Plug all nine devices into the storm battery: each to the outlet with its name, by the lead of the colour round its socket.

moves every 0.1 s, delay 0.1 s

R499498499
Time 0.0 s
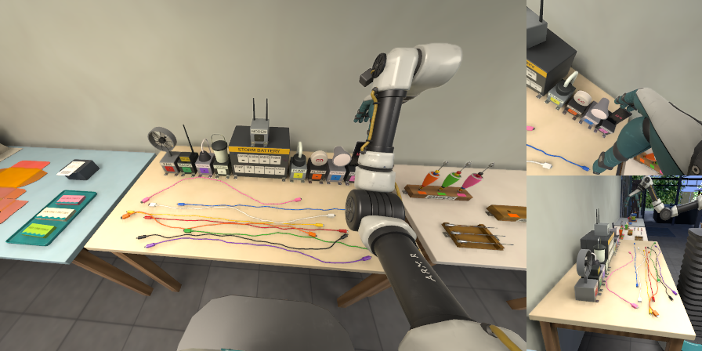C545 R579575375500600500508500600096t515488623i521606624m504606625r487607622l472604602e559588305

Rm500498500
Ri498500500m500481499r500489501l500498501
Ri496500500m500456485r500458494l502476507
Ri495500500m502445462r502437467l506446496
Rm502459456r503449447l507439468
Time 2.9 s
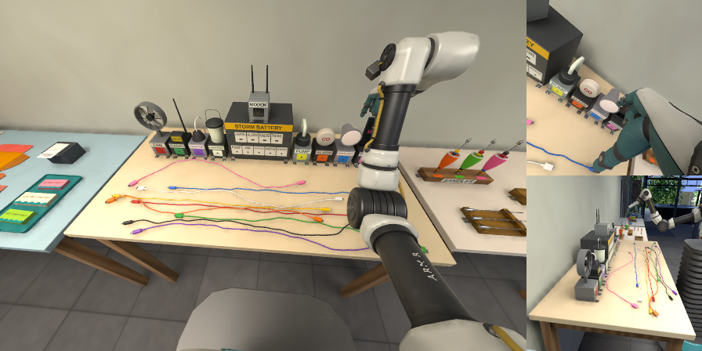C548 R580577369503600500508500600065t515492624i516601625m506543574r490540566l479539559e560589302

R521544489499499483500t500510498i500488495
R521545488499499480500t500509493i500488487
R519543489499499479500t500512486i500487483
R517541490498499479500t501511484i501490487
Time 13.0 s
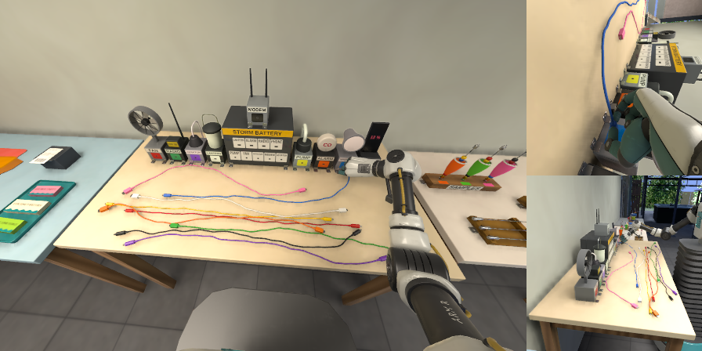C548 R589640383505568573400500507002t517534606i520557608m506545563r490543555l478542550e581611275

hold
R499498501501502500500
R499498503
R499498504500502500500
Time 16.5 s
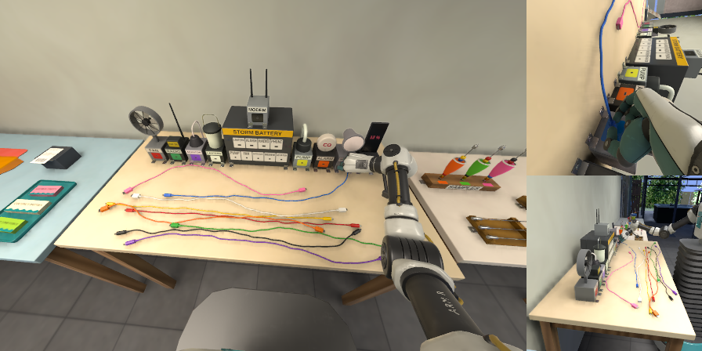C547 R589640389507568573400500509002t519534606i519557607m506545563r490543555l478542550e579608282

hold
hold
R500500504
R500500502t500515491i503486492
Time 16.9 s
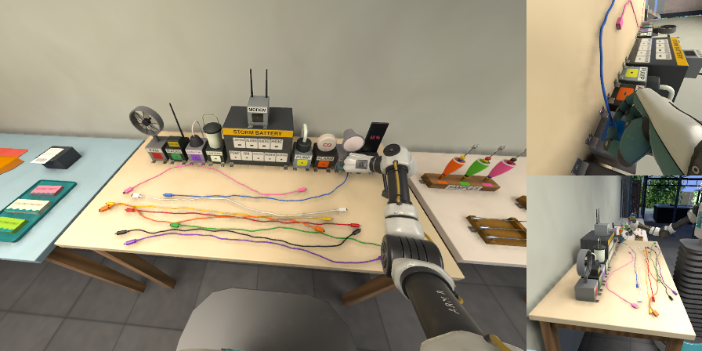C547 R589640389507568573400500509002t519534606i519557607m506545563r490543555l478542550e579607282

Rt500505498i501495498
R500500502t500499500i500501500
Rt500496501i499503500
Rt500495500i499504500
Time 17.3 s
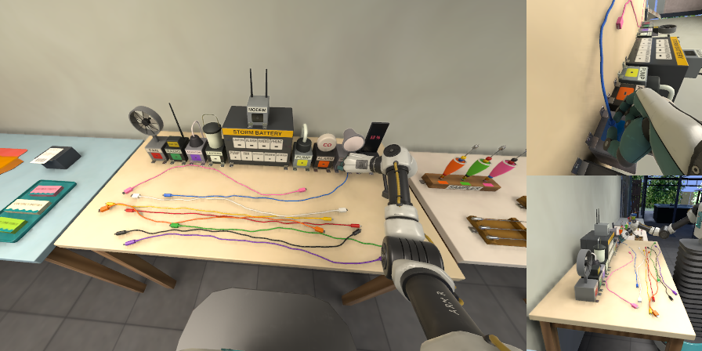C547 R589640389507568573400500509003t519534606i519558607m506545563r490543555l478542550e579608281

hold
R499497498t499500500i500503501m500499503r500499502l500499501
Rm500499506r500498506l501498505
Rr500499504l500498504
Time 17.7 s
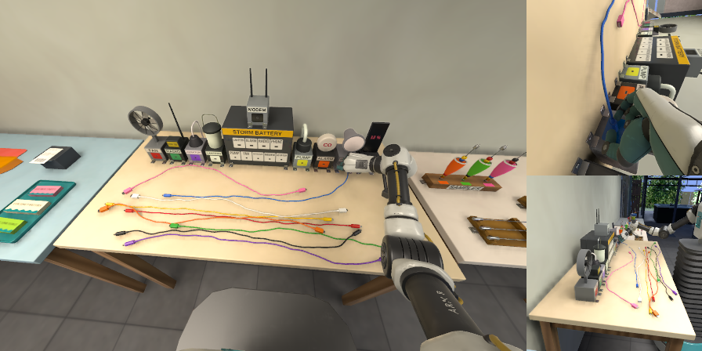C548 R589640389507568573400500509008t519530606i518562607m506544564r490542557l478542551e579608281

Rt499500500m500500506r500497504l501498506
R499498498i499501500m500500505r500499505l500500503
R499496497m500499505l500500503
R498493494r500501503l500500502
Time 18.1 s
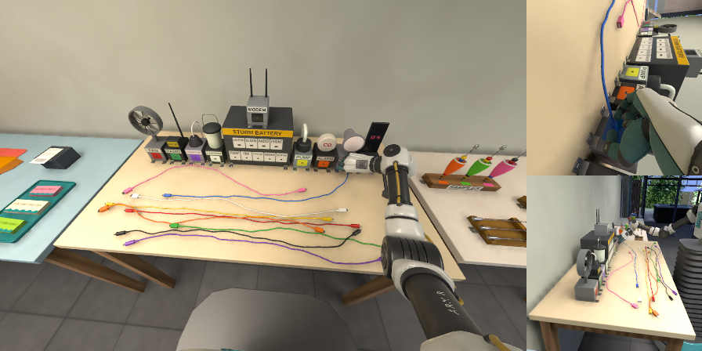C548 R589640388507568573400500509008t518530606i518563608m506544572r490540563l478540557e579608281

R498487489m500500502r500500502l501499502
R498482483l501500501
R498478479l501500501
R497479479
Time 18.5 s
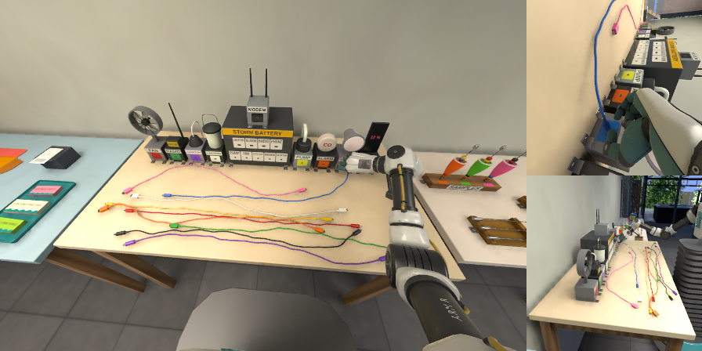C548 R589636384507568573400500510008t518530606i518564608m506543574r490540566l479539559e581610277

R497485486
hold
hold
hold
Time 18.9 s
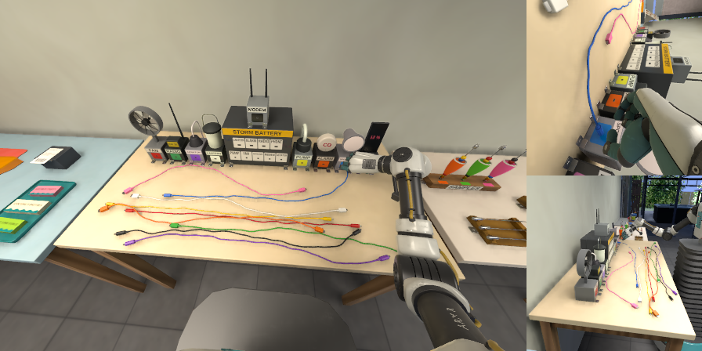C548 R588631380507568573400500510008t518530606i518564608m506543574r490540566l479539559e584612272

hold
R497492490498503500500
R494488481495506501500
R491488480492510501500
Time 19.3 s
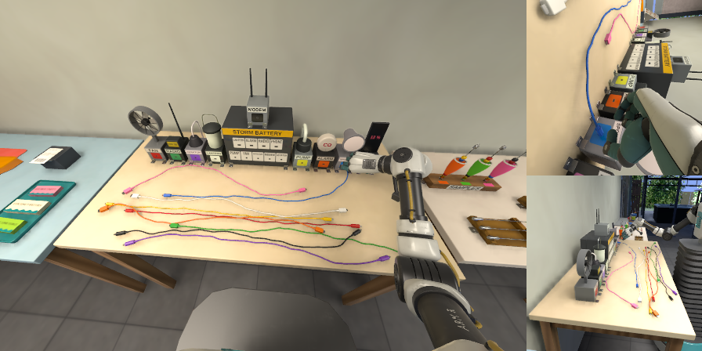C548 R588630378508569572401500512008t518530606i518564608m506543574r490540566l479539559e584613271

R489493486489513502500
R487497492487515503500
R487499494487516504500
R488499495487516504500
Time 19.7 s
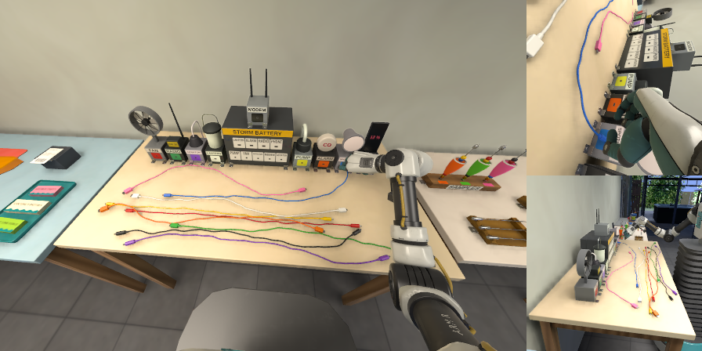C548 R584629372517579558404500529008t518530606i518564608m506543574r490540566l479539559e581616268

R489499496487516505500
R489499497488516506500
R489500497488516506500
R490500497488516506500
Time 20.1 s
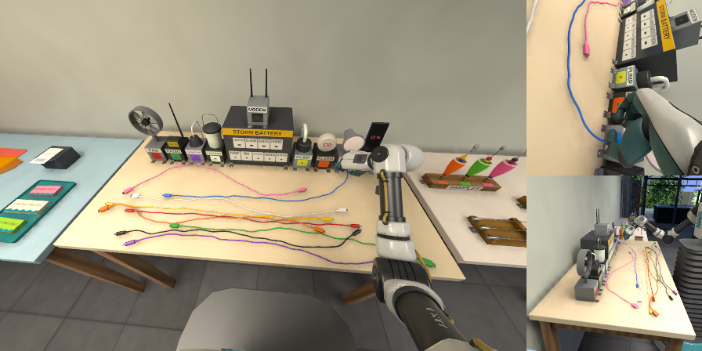C548 R581630370521589540413499549008t518530606i518564608m506543574r490540566l479539559e574618272

R490500497489515507500
R491500497489515508500
R491500497490515508500
R492500498490516509500
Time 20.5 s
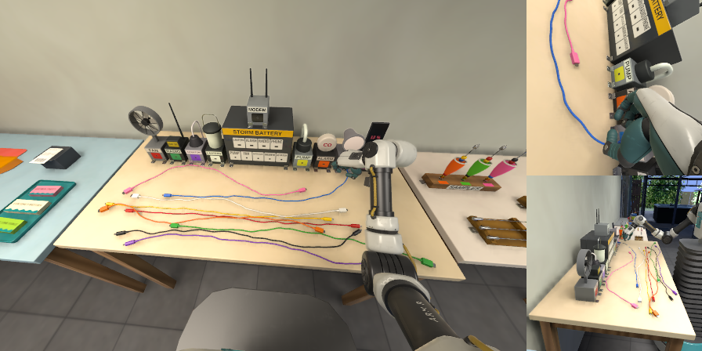C548 R578631369519596522424500565008t518530606i518564608m506543574r490540566l479539559e569618276

R492501498491516510500
R492501498491516510500
R491501497492515510500
R492501497492516511500
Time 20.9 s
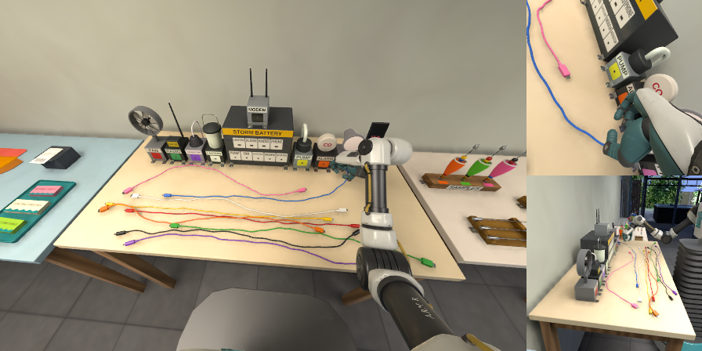C548 R574632368509599507440500580008t518530606i518564608m506543574r490540566l479539559e567617278

R493501496493516511500
R493501496493516512500
R492501496494515512500
R492501496495516513500
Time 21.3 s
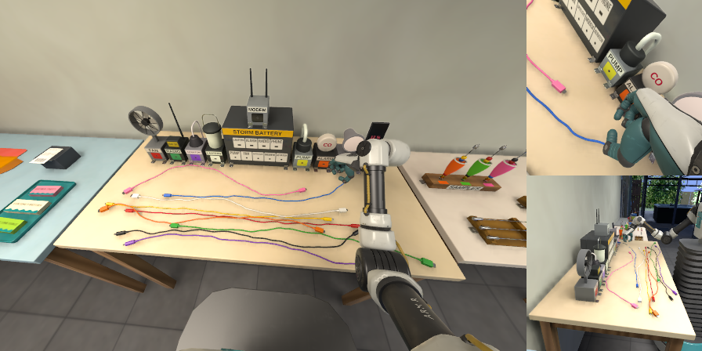C548 R571633366493600497458500591008t518530606i518564608m506543574r490540566l479539559e566617278

R492502495496515512500
R491503495496516513500
R491502495497516513500
R490503494498516513500
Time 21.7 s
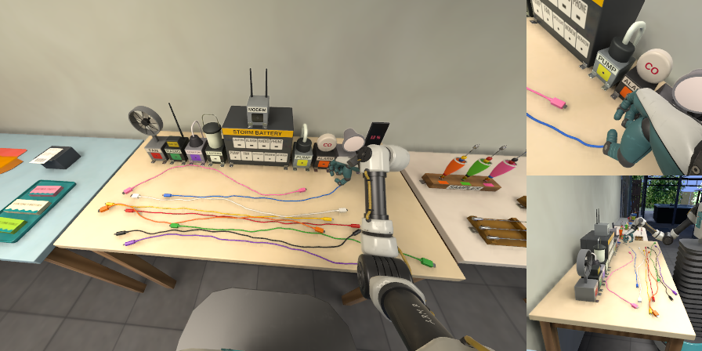C548 R567634365476597494478500598008t518530606i518564608m506543574r490540566l479539559e567619275

R489503494498515513500
R487504492499515514500
R487504492500515513500
R491502494500510509500
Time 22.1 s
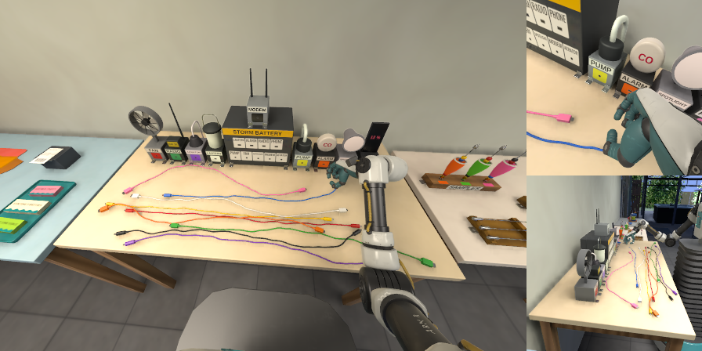C548 R563636363458591499499500600008t518530606i518564608m506543574r490540566l479539559e567623268

hold
R498498500
hold
hold
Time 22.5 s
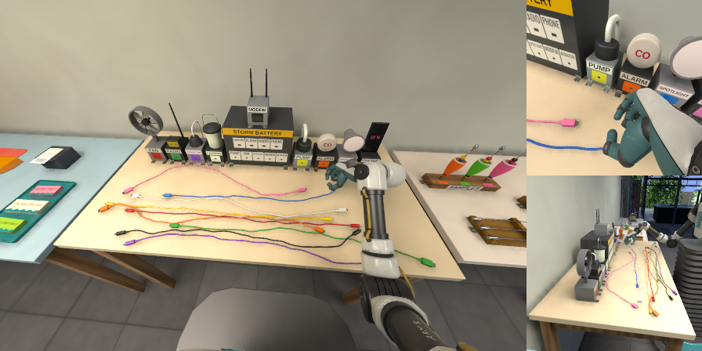C548 R561637362453588502505500600008t518530606i518564608m506543574r490540566l479539559e567626265

B500501500
B499506500
B498513500
B498520500
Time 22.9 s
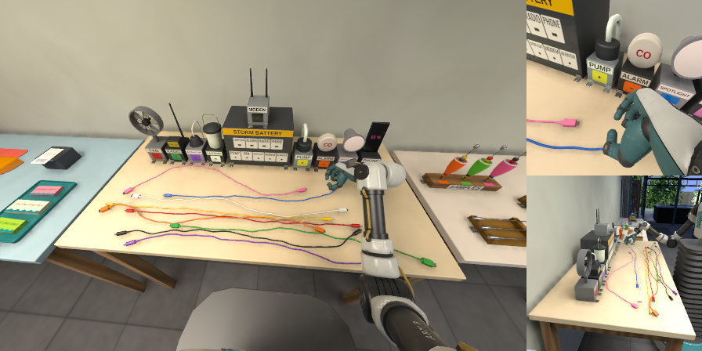C548 R561637362453588502505500600008t518530606i518564608m506543574r490540566l479539559e566626265

B497527500
B496533500
B495539500
B494545500
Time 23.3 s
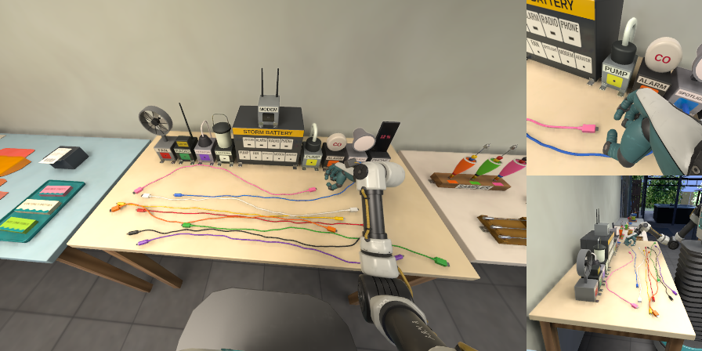C548 R560637362453588502504500600008t518530606i518564608m506543574r490540566l479539559e567626265

B493550500
B493555500
B493559500
B492563501
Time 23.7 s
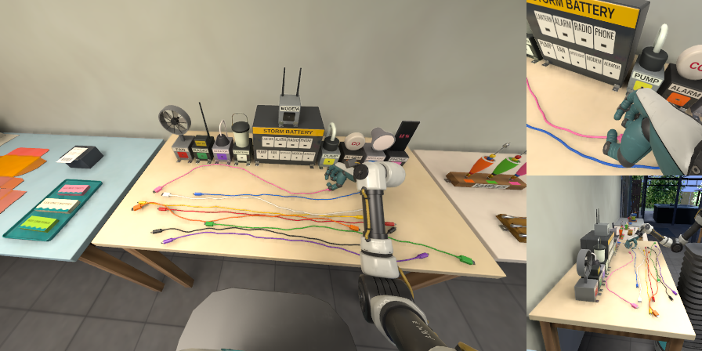C548 R561637362453588502504500600008t518530606i518564608m506543574r490540566l479539559e569626265

B491567501
B491568500
B491570500
B491570500
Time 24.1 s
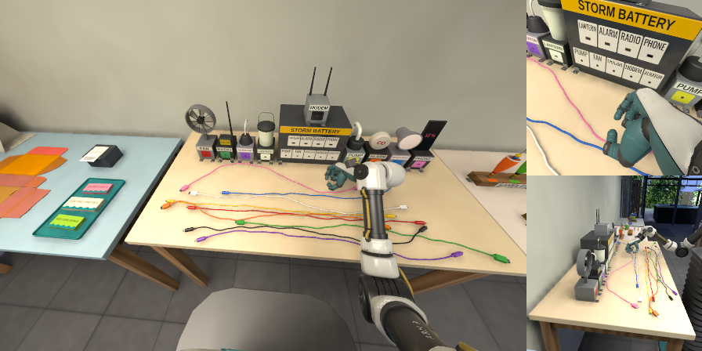C548 R561637362453588502504500600008t518530606i518564608m506543574r490540566l479539559e570626265

B491571500
B491571500
B491570500
B491568500
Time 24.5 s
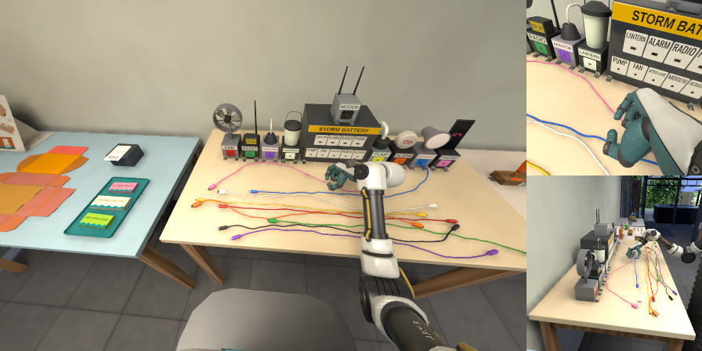C548 R561637362453588502505500600008t518530606i518564608m506543574r490540566l479539559e570626265

B492566500
B492563501
B492559501
B493554500
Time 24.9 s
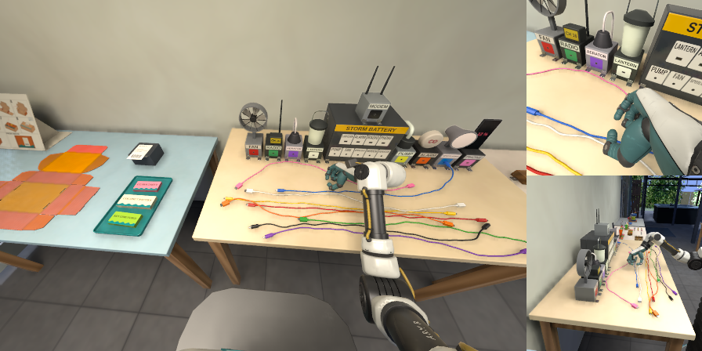C548 R561637362453588502505500600008t518530606i518564608m506543574r490540566l479539559e571626265

B494549500
B494544500
B495537500
B496532500
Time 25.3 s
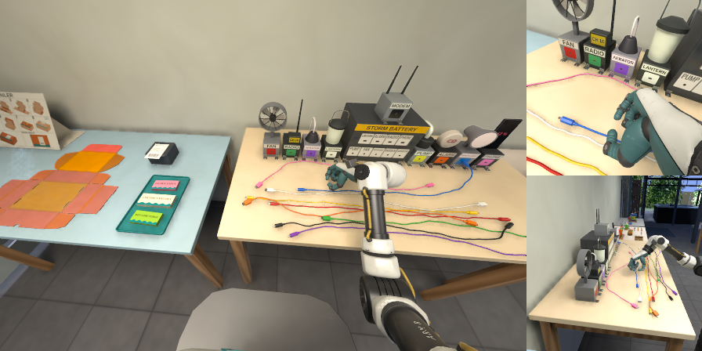C548 R562637362453588502505500600008t518530606i518564608m506543574r490540566l479539559e570625265

B497526500
B498519500
B499512500
hold
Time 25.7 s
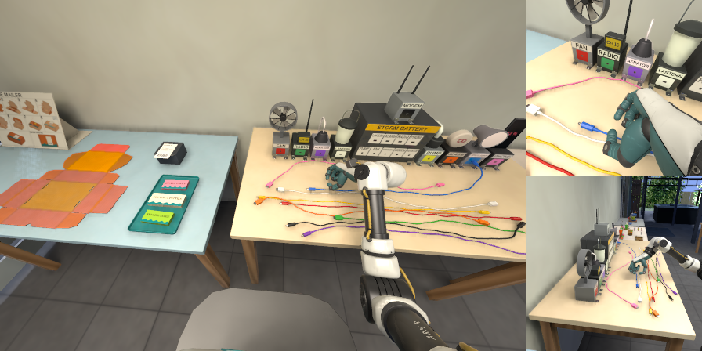C548 R562637362453588502505500600008t518530606i518564608m506543574r490540566l479539559e569625265

hold
hold
hold
hold
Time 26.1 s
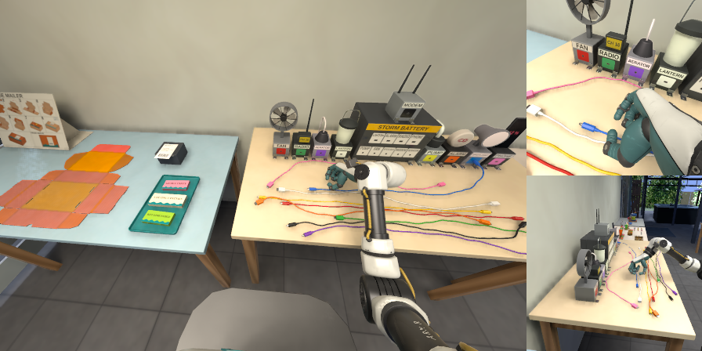C548 R561637362453588502505500600008t518530606i518564608m506543574r490540566l479539559e567625265

hold
hold
hold
hold
R486506499
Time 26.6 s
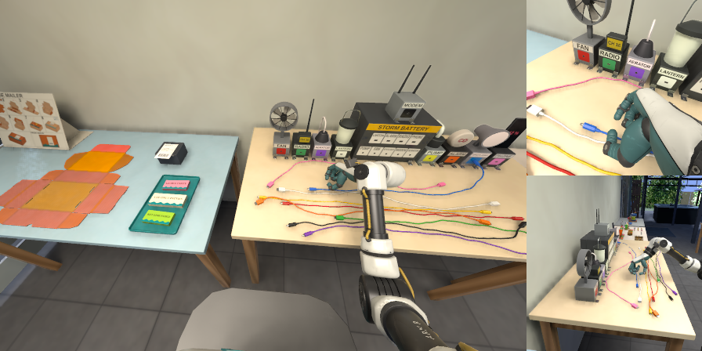C548 R561637362453588502505500600008t518530606i518564608m506543574r490540566l479539559e567626265

R474513500
R468521499
R475523500
R486523499
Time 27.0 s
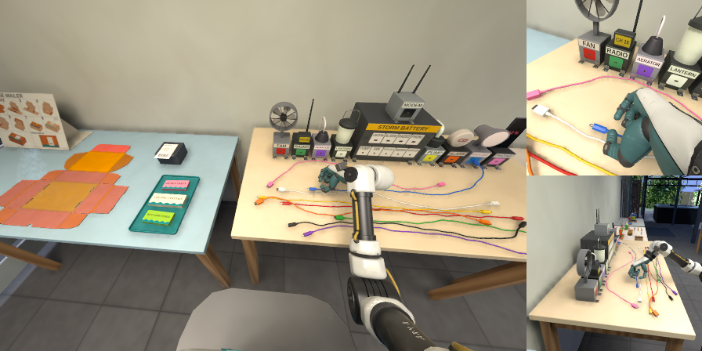C548 R554641363453588502504500600008t518530606i518564608m506543574r490540566l479539559e559628264

R495518499
R499511499
R499503499
hold
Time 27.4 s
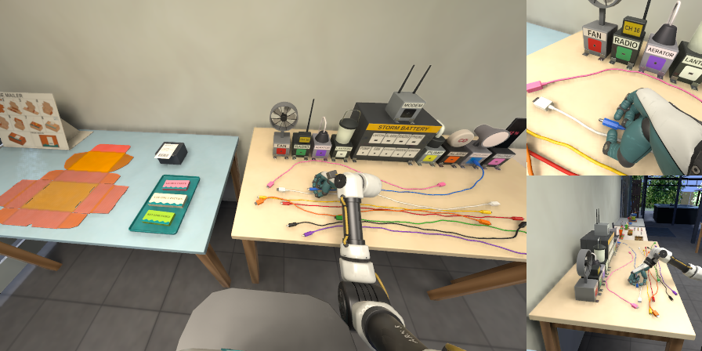C548 R551649363453588502504500600008t518530606i518564608m506543574r490540566l479539559e555630263

R499500500500499500500t499505501i501495500
hold
Rt499501501i500495500
R499501499t499498500i500495500
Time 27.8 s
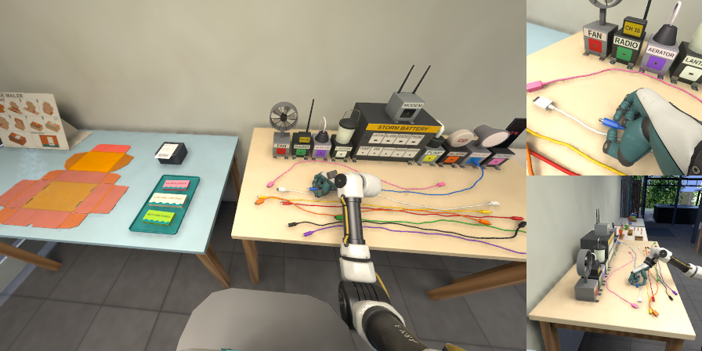C547 R551649363453588502504500600004t519533606i518560608m506543574r490540566l479539559e555630263

Ri501495500
Ri500497500
Rt499507498i501493496m500500499r500501499l500500499
Rt501515494i503487491m500500497r500500497l500500497
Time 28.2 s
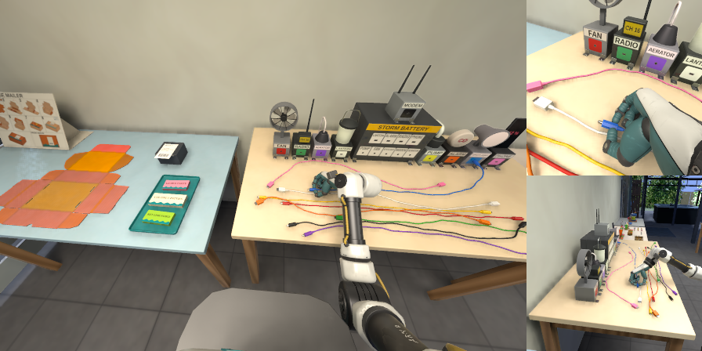C548 R551649363453588502504500600003t519532606i519556608m506544574r490540566l479539559e555630263

Rt501521489i504482487
Rt501521488m500500497r500500497
Rt501521488i504481487m500500497r500500497l501500498
Rm500500497l501501498
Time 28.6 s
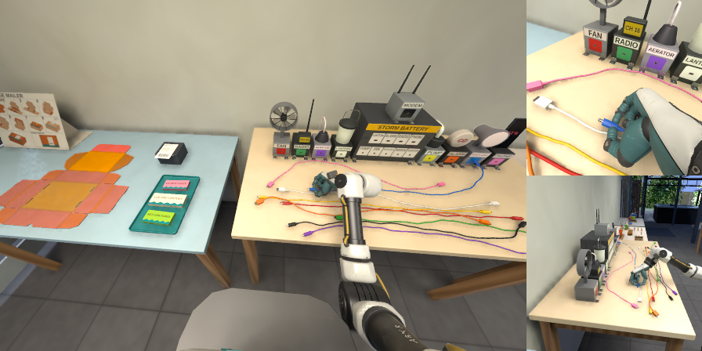C547 R551649363453588502504500600001t519534606i519556608m506544571r490540563l479539557e555630263

Ri504480486m500500497r500500497l500501498
Rt501521487m500500497r500500497l500500498
R499493500500502500500
R501480500500504500500m500500497r499501498l500501498
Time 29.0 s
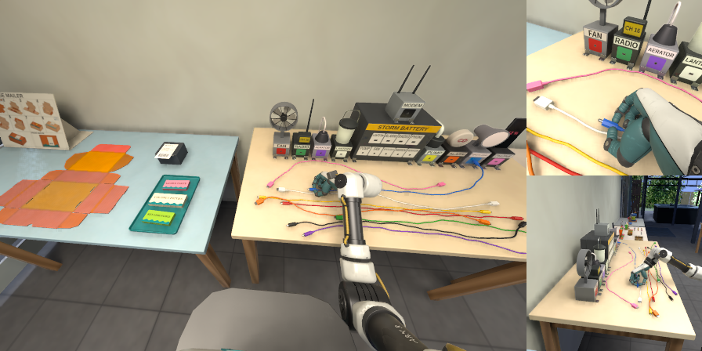C547 R551649363453588502504500600001t519534606i519556609m506544567r491540560l479540554e555630263

R506471501500509500500t501520488i504481486m500500497r499501498l500501498
R515473501500515499500t501515492i503485490
R520482500500520500500t500511494i502489493m500501497r500501498l500501498
R521489500500521500500m500501498
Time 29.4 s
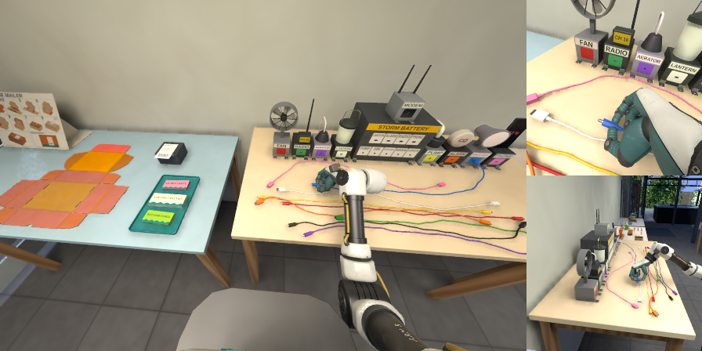C548 R553641363454588507515500599000t519534607i519556609m507544564r490541557l479541552e555629263

R520493500500522500500m500501499r500502499
R519495501500521500500
R518496501500521500500i502488493
R517497501500521499500i502489493r500501500
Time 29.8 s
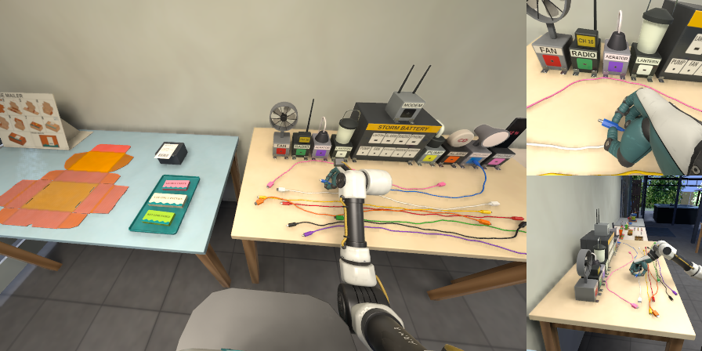C548 R562638364457588520542500591001t518534607i518556609m507545562r490542556l478542550e554630261

R516497500500522499500
R515497500500522499500t502512494i496488492
R516497501500522500500t504511494i494490493
R516497501500521500500t505512493i496488492
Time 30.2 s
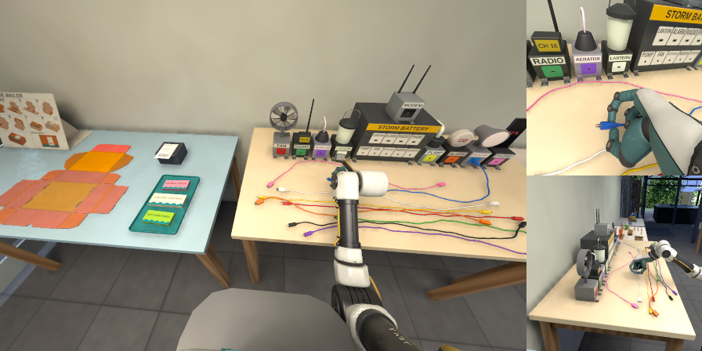C548 R569637365465588531566500575001t515534607i526555609m507545562r490543556l478542550e550631261

R516497501500521499500t505511494i498489493
R515497501500521499500
R515496501500522500500t502512494
R516496501500521500500i502489494
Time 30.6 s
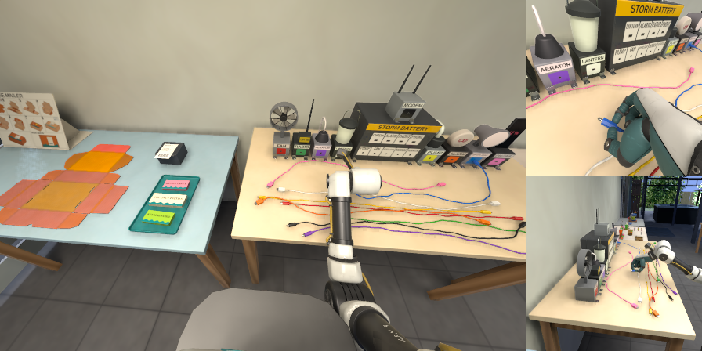C548 R576637366475588540585500553001t519534607i518556609m507545562r490543556l478542550e547630263

R517496501500522499500t502511494
R517497502500521499500
R518496502500522500500
R520496502500521500500
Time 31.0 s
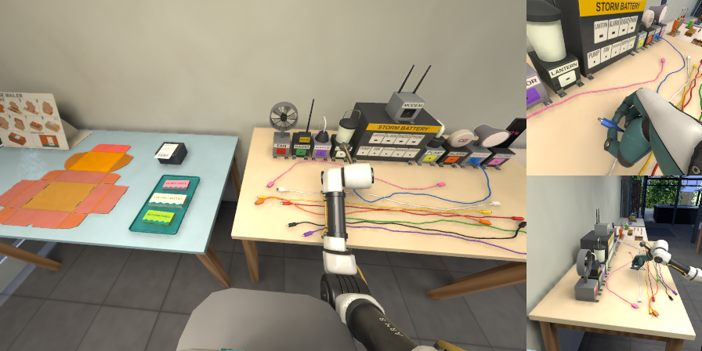C548 R583636367487588545596500527001t519534607i518556609m507545562r490543556l478542550e545628268

R523495502500521500500
R526496503500521499500
R522496503500517499500
hold
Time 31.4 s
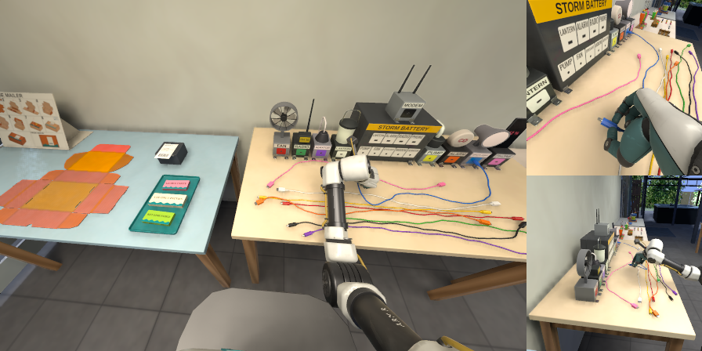C548 R593635368500588547600500499001t519534607i518556609m507545562r490543556l478542550e547624274

hold
R499498498500500500500
hold
R499498499
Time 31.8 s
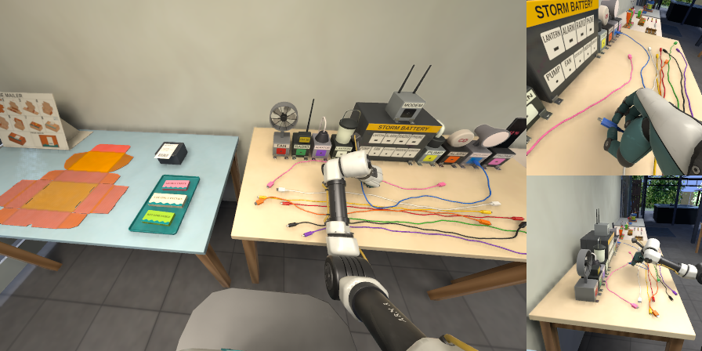C548 R596635368504588547600500491001t519534607i518556609m507545562r490543556l478542550e548623276

B503494500
B508482500
B514467499
R505502501 B519455499
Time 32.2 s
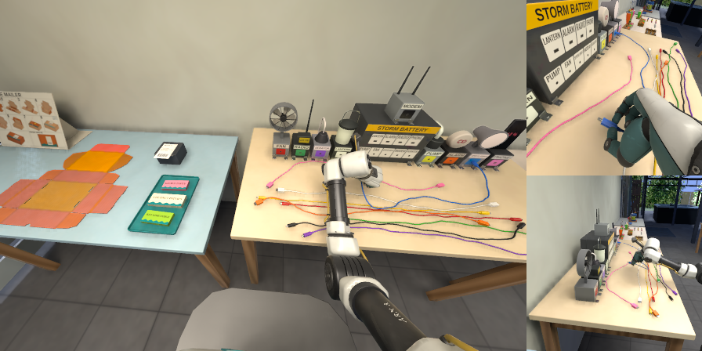C547 R597634369505588547600499491001t519534607i518556609m507545562r490543556l478542550e551623277

B523447499
B525443499
B525443499
B523447499
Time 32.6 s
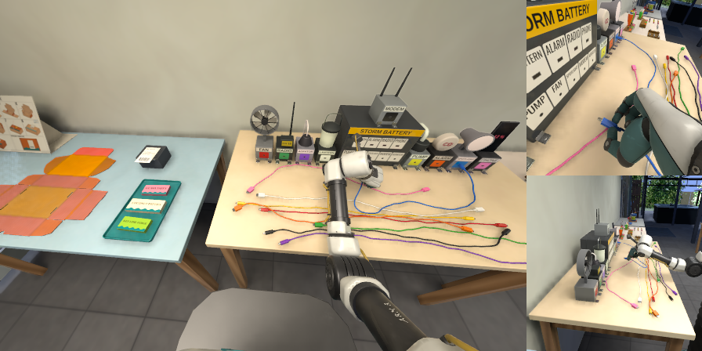C548 R596635368504588547600500491001t519534607i518556609m507545562r490543556l478542550e548623276

B519456500
B514466500
B508481500
hold
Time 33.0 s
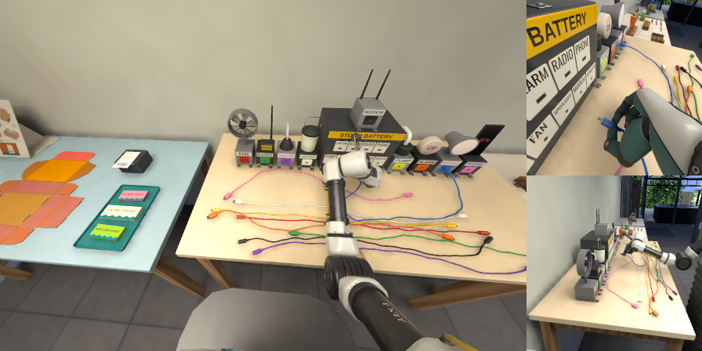C548 R595635368504588547600500491001t519534607i518556609m507545562r490543556l478542550e546623275

hold
hold
hold
hold
